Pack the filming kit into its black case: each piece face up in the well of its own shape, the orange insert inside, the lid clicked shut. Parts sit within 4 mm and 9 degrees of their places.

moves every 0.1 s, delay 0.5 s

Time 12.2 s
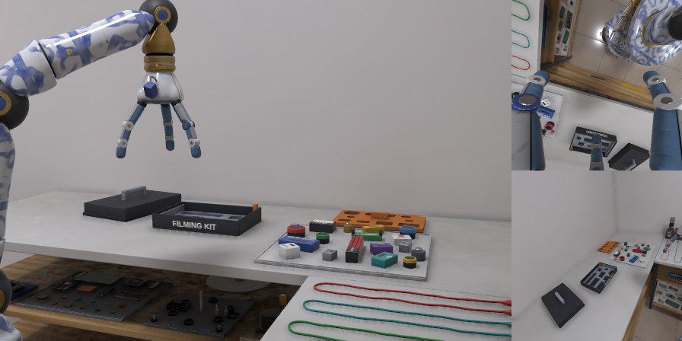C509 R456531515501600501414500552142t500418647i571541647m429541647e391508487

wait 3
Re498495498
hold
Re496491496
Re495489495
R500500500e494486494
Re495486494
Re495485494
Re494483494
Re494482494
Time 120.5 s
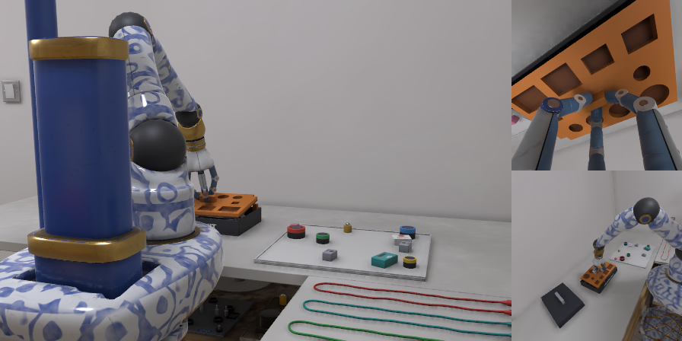C509 R464579642515596523482479596017t500484646i519511645m489506646e430471567

R500503500500500503500
R502504500498500503500
R502504501496500503500
R502504501495500503500
R502503501495500502500
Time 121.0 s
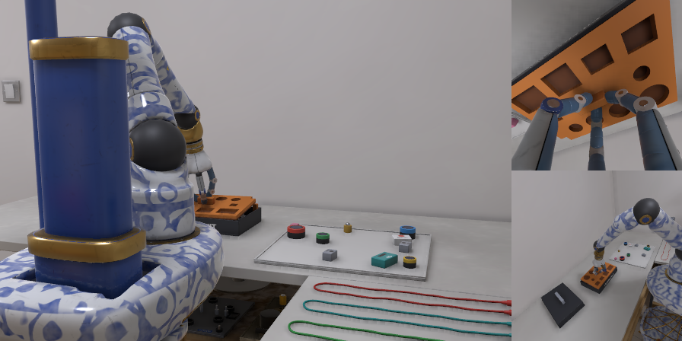C509 R463580642514596523482479596017t500484646i518511645m489506646e430471567

R502503502495500502500
R502503502496500502500
hold
R500500501t499518490i481488489m520486485
Rt499518490
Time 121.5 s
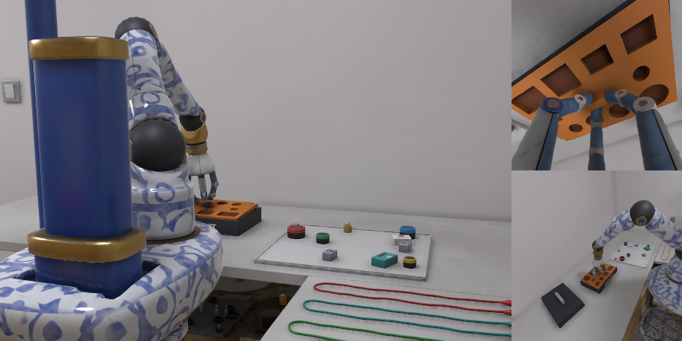C509 R464583642510598517483485597017t500484645i518511645m489506646e433474571

Rt499518490
Rt499518490m521487485
Rt499518490i482488490
Rt499514493i486491493m516490490
Rt500505498i495497498m506496497
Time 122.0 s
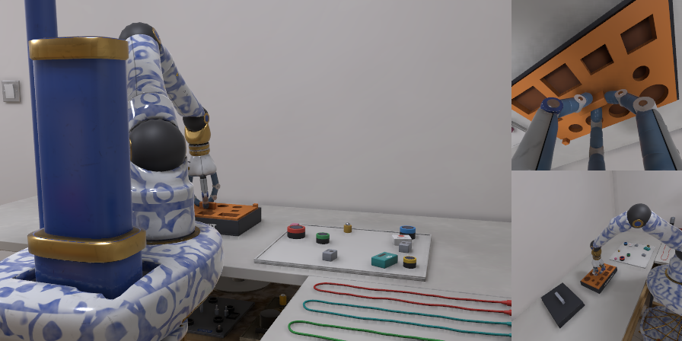C509 R464584643508599513483488598020t500482646i520512646m488507647e434476573

Rt500499500i501500500m499500500
Rt500499500i501501500m499500500
Rt500498500i501501500m499501500
Rt500498500i502501500m498501500
Rt500494500i505503500m494504500
Rt500488500i510505501m486508500
Ri508504501
Ri504502501
hold
Rt500499501i498499500m499501500
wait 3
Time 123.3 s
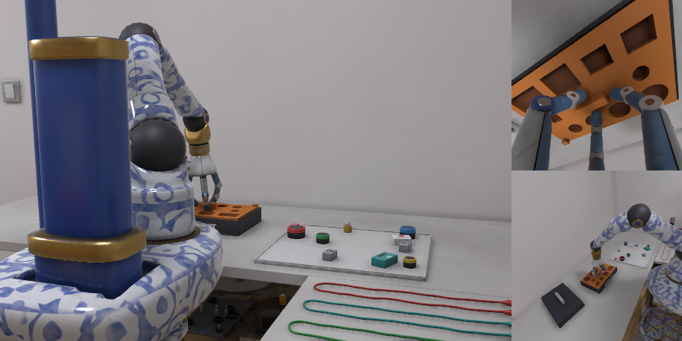C509 R464584643508599513483488598044t500470646i528516646m475514647e434476573

hold
R501493499e496498497
R504485497t500497500i502501500m498501500
R514480487499500500500
R527479476t500498500
R534483470499499501500m499501500
R537488466498498501500
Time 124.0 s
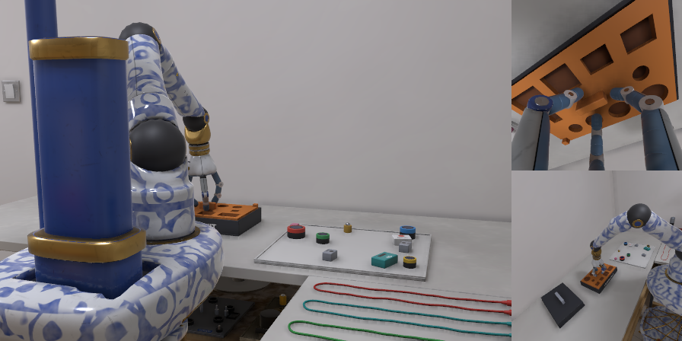C509 R464583643508599513483488598046t500469647i527516647m473515647e433476572

R539492465
R540495465498499501500
R539497465498499501500e519491490
R539498465498499500500
R540499464498499500500
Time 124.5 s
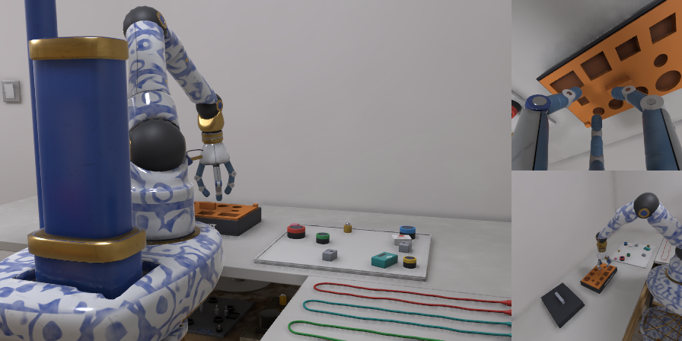C509 R478574630507599512482490598050t500466647i529517647m471517647e441466564

R539500465498499501500
R539501465498499501500
R539501465498499500500
R539502465498499500500
R539502465498499501500e521502498
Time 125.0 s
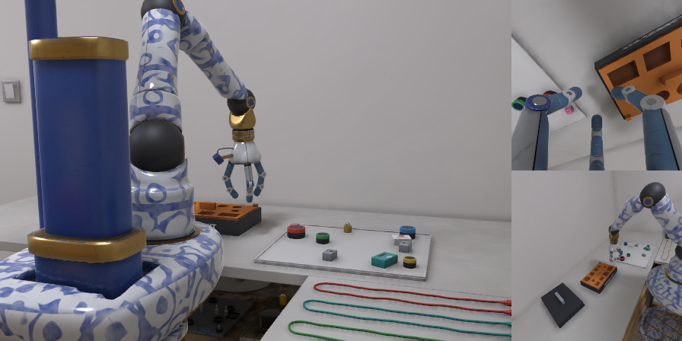C509 R500572611505599509480492598051t500466647i529517647m471517647e453460558

R540503465499499501500e522503499
R540504465499498500500
R539505465498499500500
R539505465498499501500
R539506465
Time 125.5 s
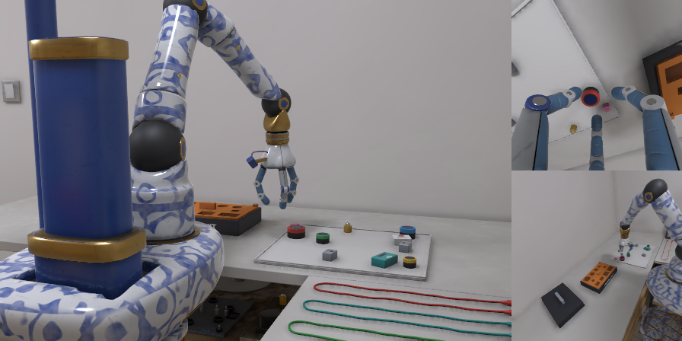C509 R521573592504600506478494597051t500466647i529517647m471517647e466459555

R539506465499499500500
R538507465498499500500
R539508465499499500500e530515498
R539509465499499500500
R539511466499499500500
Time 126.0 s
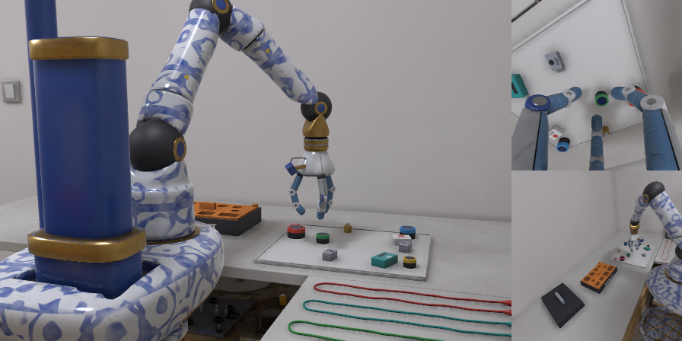C509 R543576573502600504476496597051t500466647i529517647m471517647e481463554

R537513467499499500500
R533515470499499500500
R523515479
R513513488
R505507496
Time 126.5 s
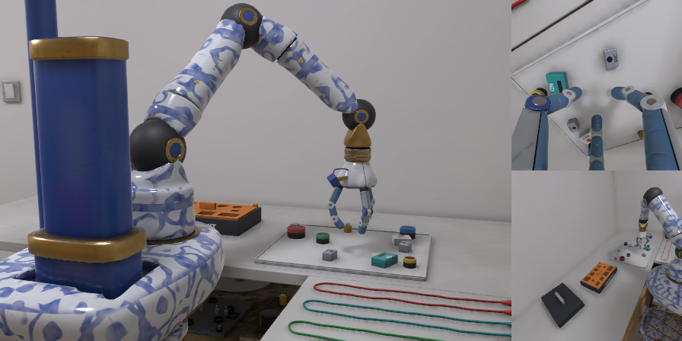C509 R564581554500600501474499596051t500466647i529517647m471517647e498471552

R501502499
hold
hold
hold
R500507500
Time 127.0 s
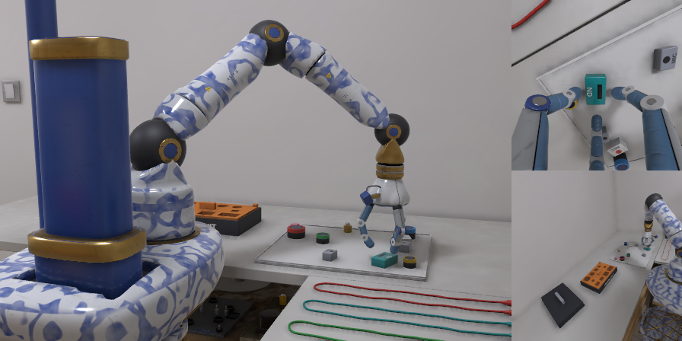C509 R575587544500600500473500596051t500466647i529517647m471517647e508478549

R500514501
R500515501
R500511500500499500500
R500506499
hold
hold
